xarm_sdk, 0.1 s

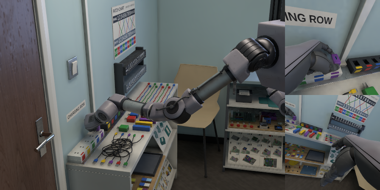R 498 -127 153, 8 40 -91, 86 44 26, 96, tips 15 -12 123, 26 105 124, 5 106 125, -16 106 122, -40 102 103. L 626 598 80, 48 -49 -73, -70 -72 3, 9, tips 22 -38 125, 24 -89 126, 5 -34 76, -11 -33 67, -26 -32 61. Base. Camera -812 1231 785, 80 -50 -34, -54 -84 -3
right.set_servo_cartesian([497.8, -127.5, 153.0, 164.0, -17.9, 122.3])
right.set_gripper_position(850)
right.move_thumb(15.0, -12.1, 123.1)
right.move_index(25.9, 105.5, 124.4)
right.move_middle(5.0, 106.4, 125.3)
right.move_ring(-16.1, 106.2, 121.7)
right.move_little(-39.7, 102.0, 103.2)
left.set_servo_cartesian([625.8, 598.1, 79.6, 177.9, -43.2, -42.8])
left.set_gripper_position(76)
left.move_thumb(22.2, -38.1, 124.9)
left.move_index(24.3, -89.0, 125.6)
left.move_middle(5.0, -34.3, 76.5)
left.move_ring(-10.6, -32.7, 67.2)
left.move_little(-25.9, -32.3, 61.0)
base.move(0.0, 0.0, 0.0)

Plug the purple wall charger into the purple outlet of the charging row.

right.set_servo_cartesian([497.7, -127.8, 153.2, 164.0, -17.9, 122.3])
right.move_thumb(15.0, -12.0, 123.1)
right.move_index(25.9, 105.4, 124.4)
right.move_ring(-16.1, 106.2, 121.8)
left.set_servo_cartesian([625.4, 597.2, 78.1, 177.6, -43.1, -42.6])
left.set_gripper_position(0)
left.move_thumb(21.1, -39.1, 123.9)
left.move_index(24.3, -91.0, 126.7)
left.move_middle(5.0, -34.4, 76.6)
left.move_ring(-10.2, -32.6, 67.5)
left.move_little(-26.1, -31.9, 61.8)
base.move(0.1, 0.1, 0.0)
